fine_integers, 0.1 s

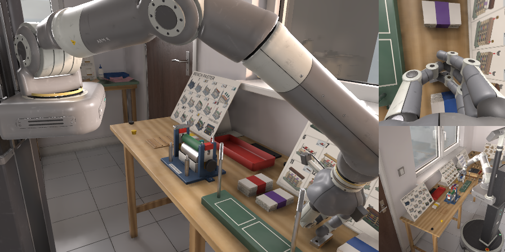R 656 -254 41, 8 45 -89, 97 17 18, 0, tips 0 -7 174, 30 -3 174, 0 10 179, -30 -4 172. Base. Camera 236 -723 463, 21 92 -32, 98 -22 2
65628,-25423,4062,-17955,-22186,-6071,0,0,-720,17421,3034,-313,17382,0,1008,17873,-3034,-441,17207,0,0,0

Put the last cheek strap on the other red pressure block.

64521,-24260,3655,-17889,-22050,-6111,0,0,704,16666,3034,-273,17389,0,-358,17323,-3034,-280,17356,-3,6,4
